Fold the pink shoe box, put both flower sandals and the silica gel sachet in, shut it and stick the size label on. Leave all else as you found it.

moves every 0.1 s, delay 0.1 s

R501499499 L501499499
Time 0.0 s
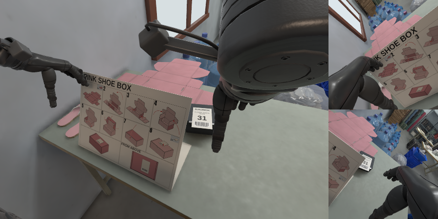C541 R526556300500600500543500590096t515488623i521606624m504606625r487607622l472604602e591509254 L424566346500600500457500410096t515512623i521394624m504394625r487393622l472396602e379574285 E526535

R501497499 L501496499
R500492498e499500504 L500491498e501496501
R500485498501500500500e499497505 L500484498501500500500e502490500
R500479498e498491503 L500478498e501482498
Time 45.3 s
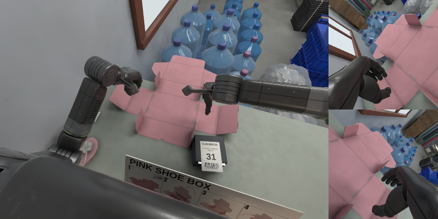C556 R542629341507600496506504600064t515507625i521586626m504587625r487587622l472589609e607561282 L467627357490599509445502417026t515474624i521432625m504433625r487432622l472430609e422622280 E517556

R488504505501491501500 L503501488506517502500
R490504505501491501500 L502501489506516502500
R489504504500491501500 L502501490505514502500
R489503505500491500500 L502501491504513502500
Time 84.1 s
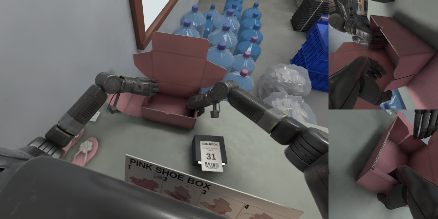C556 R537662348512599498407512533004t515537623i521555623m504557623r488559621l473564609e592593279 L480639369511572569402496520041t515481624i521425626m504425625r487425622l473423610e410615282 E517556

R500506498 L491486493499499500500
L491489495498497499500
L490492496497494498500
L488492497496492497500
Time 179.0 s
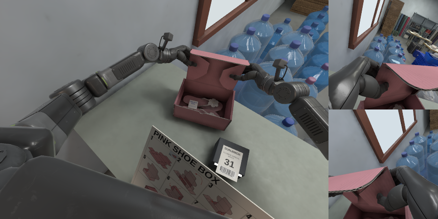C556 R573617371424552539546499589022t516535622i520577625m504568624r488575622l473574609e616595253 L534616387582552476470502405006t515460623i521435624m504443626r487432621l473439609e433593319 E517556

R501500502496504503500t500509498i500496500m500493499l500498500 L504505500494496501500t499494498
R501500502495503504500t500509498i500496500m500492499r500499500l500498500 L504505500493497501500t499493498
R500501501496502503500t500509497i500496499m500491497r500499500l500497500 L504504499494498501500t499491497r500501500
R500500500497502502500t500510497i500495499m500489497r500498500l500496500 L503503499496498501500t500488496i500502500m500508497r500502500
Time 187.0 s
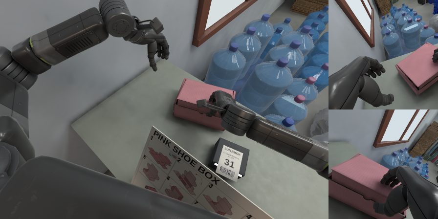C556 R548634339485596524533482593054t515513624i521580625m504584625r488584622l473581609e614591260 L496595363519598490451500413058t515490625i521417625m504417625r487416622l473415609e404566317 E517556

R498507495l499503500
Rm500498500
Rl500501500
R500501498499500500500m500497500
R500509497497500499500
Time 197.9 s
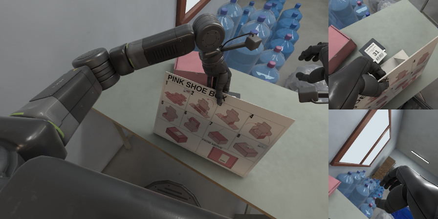C556 R596574333513574566515433573030t515524624i521569625m504570626r488570622l473572609e637560222 L546603326502580440440453435000t516458624i521445625m504448626r487452621l473449609e454574329 E517556

L498498499
hold
L494499502500501500500
L486499505500503500500
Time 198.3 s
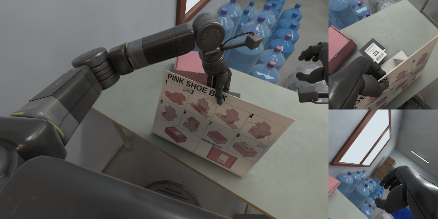C556 R596574333513574566515433573030t515524624i521569625m504570626r488570622l473572609e637560222 L546603326502580440440453435000t516458624i521445625m503448625r488452621l473450609e454574329 E517556

L477498509500504500500e482496502
L469498513500505500500
L465498517500504500500
L464498518
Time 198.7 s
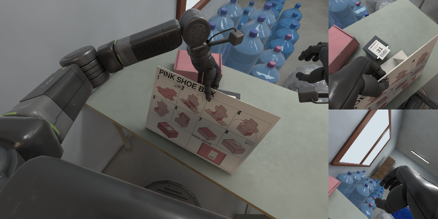C556 R596574333513574566515433573030t515524624i521569625m504570626r488570622l473572609e637560222 L534603332498580441435454439000t516458624i521445625m503448625r488452621l473450609e444573330 E517556

L465498520
L465499520t502471485i499517492m502512494r500502499
L464499521
L463499522499501501500
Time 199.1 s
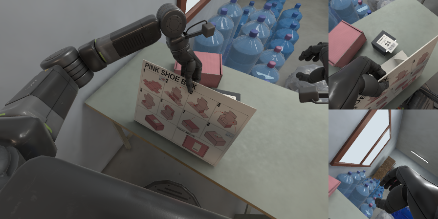C556 R596574333513574566515433573030t515524624i521569625m504570626r488570622l473572609e637559222 L521603339498580441435454440000t516459624i523445625m506448626r488452621l473450609e435573329 E517556

L463499522
L465499521
L472501517
L483506511498500500500
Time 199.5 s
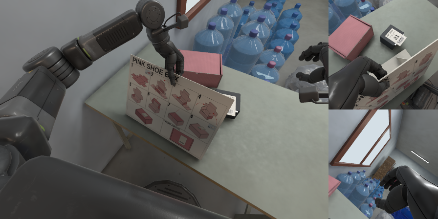C556 R596574333513574566515433573030t515524624i521569625m504570626r488570622l473572609e637559222 L507603349497580440435453440000t517459624i524446625m508448626r487451621l473450609e426572327 E517556

L493508505496500501500
L498508502496500501500
L500505501
L500502500499500500500
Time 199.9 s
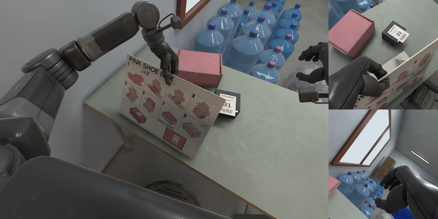C556 R596574333513574566515433573030t515524624i521569625m504570626r488570622l473572609e637559222 L504607351496577437435450442000t518459624i524446625m508448626r487452621l473450609e425573326 E517556

L499500499
hold
hold
hold
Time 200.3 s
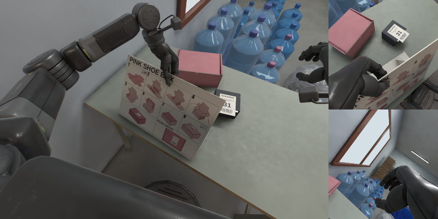C556 R596574333513574566515433573030t515524624i521569625m504570626r488570622l473572609e637559222 L504607351496577436435450443000t518459624i524446625m508448626r487452621l473450609e425574326 E517556

R495506500499498500500 Lt499477489i496513494m497510495
R490515500498497500500 L499498499t500492497i498504498m499503498r500501500
R486521501497496500500 Lt500501500i501500500m501500500r500499500l500499500
R484524501497495500500 Lt501501500i501499500m502499500l500498500
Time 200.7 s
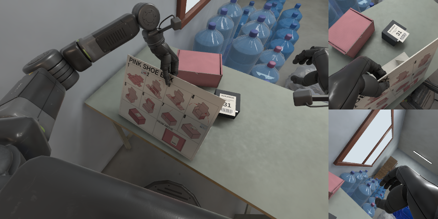C556 R594578333511576564513435575030t515524624i521569625m504570626r488570622l473572609e637560223 L504607351496577436435449443000t517460624i523445625m507448626r487452621l473450609e425574326 E517556

R482527501496494500500 Lt500501500i501498500m501498500r500498500l500497500
R481529501496494500500 L500496500t500501500i501498500m501497500r500497500l500497500
R481529501496494500500 L502486504t499506500i501494500m501492500r500492500l499493500
R481530501495493500500 L505475508t498512500i500488500m500488499r500484501l500487500e510485507
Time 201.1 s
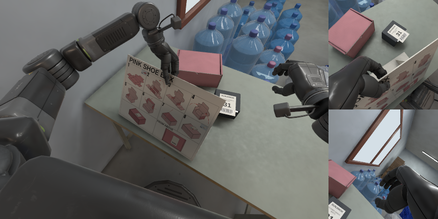C556 R586590334506579561506439579030t515524624i521569625m504570626r488570622l473572609e636565226 L504606351497577436435449443004t518462624i525442625m509444626r487449621l473446609e425573326 E517556

R481530501495493500500 L509464512t498512500i498484500m498487499r500487500l500484500e516477510
R481530501496493500500 L510458516t498509500i497490500m496491500r500491500
R482529501497494500500 L508463519503502500500i497498500m497496500r500494500l500493500
R483528501497494501500e496511508 L506471521506504499500i498504500m497499500
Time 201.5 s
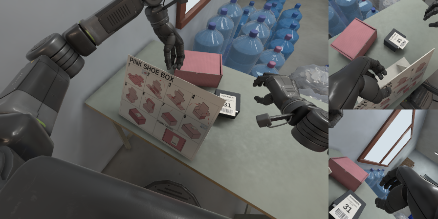C556 R578604335500583556498444583030t515524624i521569625m504570626r488570622l473572609e634570230 L508591358497577436435450443031t515474624i522427625m506431625r487434621l473430609e432565330 E517556

R484527500498495501500e496510508 L503481525510508499500r500497500
R486526499500496500500 L500488528513510498500
R489527497503497500500 L498494530514511498500
R492527495506497501500 L497496529515511498500
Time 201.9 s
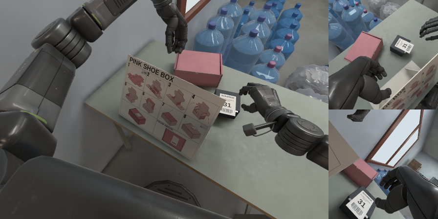C556 R572615335496584554493446584030t515524624i521569625m504570626r488570622l473572609e632575233 L509585369491586449428460444030t515476624i521431625m504430625r487431621l473428610e439558332 E517556

R494527493508498501500 L497497529515511498500
R496526492510499501500 L498496529515510498500
R498524492511500501500 L498496529515510498500
R499522492511500501500 L497497528515511499500
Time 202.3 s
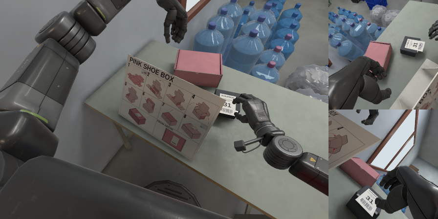C556 R570628332493575566492434575030t515524624i521569625m504570626r488570622l473572609e627589226 L508584385487595473417475450030t515476624i521431625m504430625r487430621l473428610e443554333 E517556

R499519493510500501500e490519487 L497497528515511499500
R499515494508500501500 L497497528514510498500
R499508496505500500500 L497498525512509498500
R499502498 L498498518510507499500
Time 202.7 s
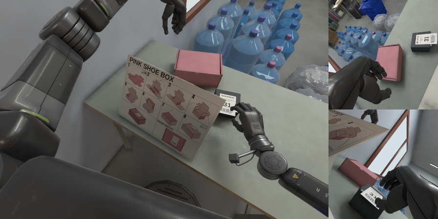C556 R570634330492568573493426567030t515524624i521569625m504570626r488570622l473572609e625594222 L507583396486599492411484458030t515476624i521431625m504430625r487430621l473428610e446553333 E517556

L498498509506504499500
hold
hold
L499499499
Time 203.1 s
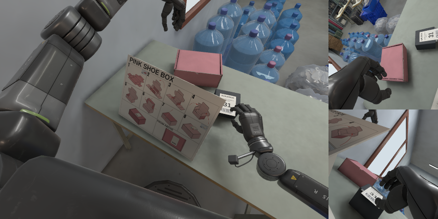C556 R570635330492567574493426567030t515524624i521569625m504570626r488570622l473572609e624595221 L507583400487599500408488462030t515476624i521431625m504430625r487430621l473428610e447552333 E517556

hold
R500500500501500500500
R500508501504500500500
R499517501507500501500
R500525502509500501500
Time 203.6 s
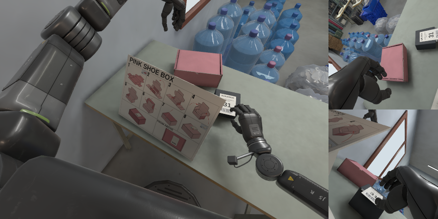C556 R570637331492564576493424564030t515524624i521569625m504570626r488570622l473572609e623596221 L507583400487599500408488462030t515476624i521431625m504430625r487430621l473428610e447552333 E517556

R500528504511500501500
R499523509508499501500
R498514514505499500500
R499506518
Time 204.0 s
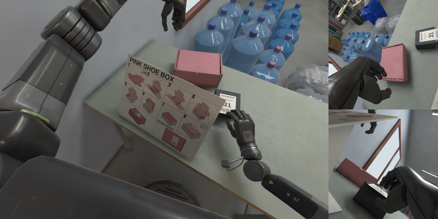C556 R570647334490554583494416554030t515524624i521569625m504570626r488570622l473572609e617605223 L507583400487599500408488462030t515476624i521431625m504430625r487430621l473428610e447552333 E517556

R499502518
R500500515
R500500512
hold
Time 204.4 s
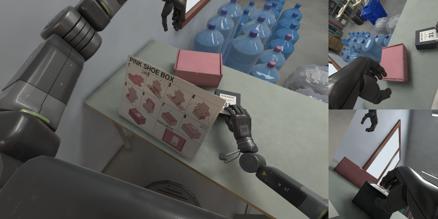C556 R570648341490553584494415553030t515524624i521569625m504570626r488570622l473572609e613607229 L507583400487599500408488462030t515476624i521431625m504430625r487430621l473428610e447552333 E517556

R499499501
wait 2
Rt500505500i500495500m500494500r500495500l500495500
hold
Rt500505500i500495500m500494499r500495500l500495500
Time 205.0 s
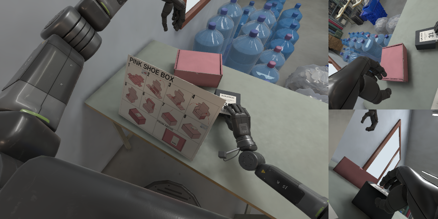C556 R570648342490553584494415553029t515525624i521569625m504569626r488569622l473571609e613608230 L507583400487599500408488462030t515476624i521431625m504430625r487430621l473428610e447552333 E517556

Rt500505500i500494500m500494499r500495500l500495500
Rt500504500i500495500m500494500r500495500l500495500
Rt500504500i500494500r500495500l500495500
Rt500505500i500494500m500495500r500495500l500495500
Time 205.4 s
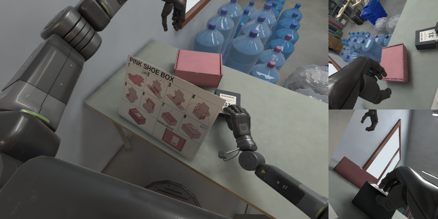C556 R570648342491553584494415553014t515531624i521561626m504560625r488562622l473564609e613608230 L507583400487599500408488462030t515476624i521431625m504430625r487430621l473428610e447552333 E517556

Rt500505500i500494500m500494500r500495500l500495500
Rt500505500i500494500m500494500r500495500l500494500
Rt500505500i500499499m500500499r500495500l500494500
Rt500505500r500495500
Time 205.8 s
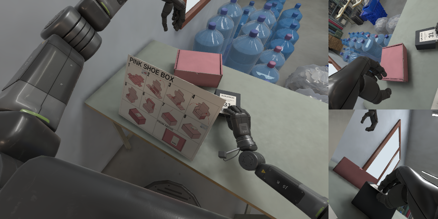C556 R570648342491553584494415553004t515536625i521555626m504556627r488555622l473556610e613608230 L507583400487599500408488462030t515476624i521431625m504430625r487430621l473428610e447552333 E517556

R500500500t500507499i500501499
Rt500506498i500493499m500495499r500498499l500496500
Rt501512495i499489497m500494498r500496498
Rt501516493i499486495m500493498r501495498
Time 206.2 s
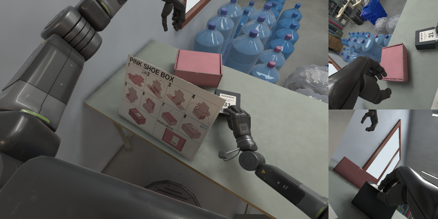C556 R570648342491553584493415553002t515539625i521556626m504557625r487553623l473553610e613608230 L507583400487599500408488462030t515476624i521431625m504430625r487430621l473428610e447552333 E517556

Ri499488495r501497499
R500499499r501497499
R500496498
R499490498
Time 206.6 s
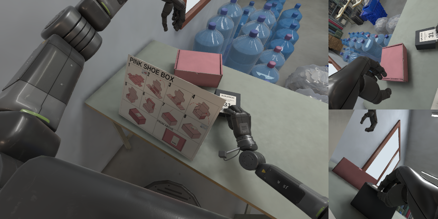C556 R570647342491553584494415552000t516541624i522554626m504554625r488551622l473550610e613607230 L507583400487599500408488462030t515476624i521431625m504430625r487430621l473428610e447552333 E517556

R499482497r500498499
R499475496499500500500
R499469496
R500463500498500500500e512486497
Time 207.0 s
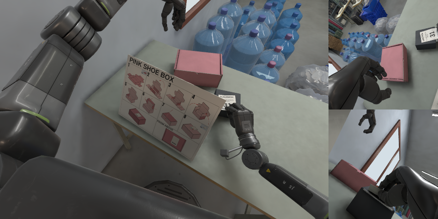C556 R570641341491554584494416553000t515542623i522553625m504553625r488549621l473550610e615605227 L507583400487599500408488462030t515476624i521431625m504430625r487430621l473428610e447552333 E517556

R500459502496500500500e514482501
R499459503496500500500e514482503
R499465501497500499500t502512495m501495497e512484504
R499476500e508488503
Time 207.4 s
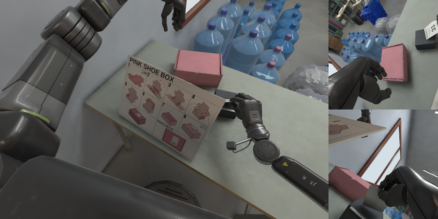C556 R570626342491558581494418557000t515542623i522553625m504553625r488549621l473550610e621599227 L507583400487599500408488462030t515476624i521431625m504430625r487430621l473428610e447552333 E517556

R499488499
hold
hold
hold
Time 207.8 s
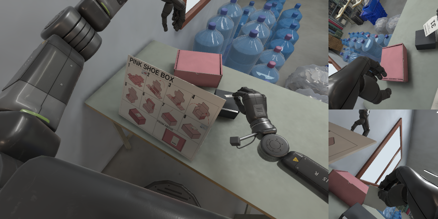C556 R570620342491559580493419558000t515542623i522553625m505553625r488549621l473550610e623596228 L507583400487599500408488462030t515476624i521431625m504430625r487430621l473428610e447552333 E517556

B502498501
B508491505
B517482510
B527473515
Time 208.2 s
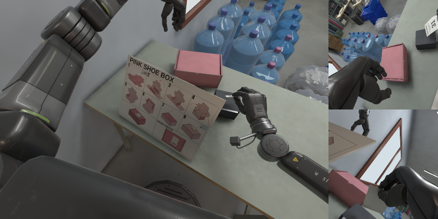C556 R571619343492559581493419558000t515542623i522553625m505553625r488549621l473550610e624596229 L507583400487599500408488462030t515476624i521431625m504430625r487430621l473428610e449552334 E517556

Rt501511496 L506501502500500501500 B535466519
B540460522
L502500502 B542457523
B544456525
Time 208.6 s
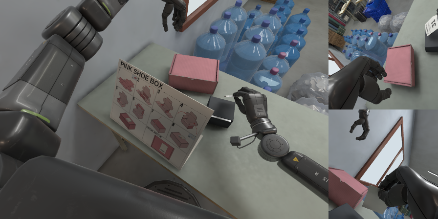C556 R571620343491559580493419558000t515542623i522553625m505553625r488549621l473550610e623596228 L507583400487599500408488462030t515476624i521431625m504430625r487430621l473428610e448552333 E517556

B544457525
B540460523
B535465519
R497498498500500500500 B528472516
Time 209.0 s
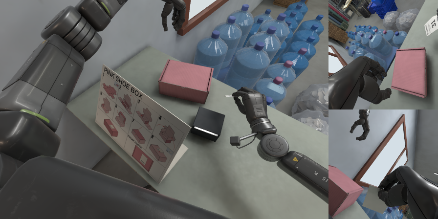C556 R570620342491559580493419558000t515542623i522553625m505553625r488549621l473550610e622596228 L507583400487599500409488462030t515476624i521431625m504430625r487430621l473428610e446552332 E517556

B520480511
B511489506
hold
hold
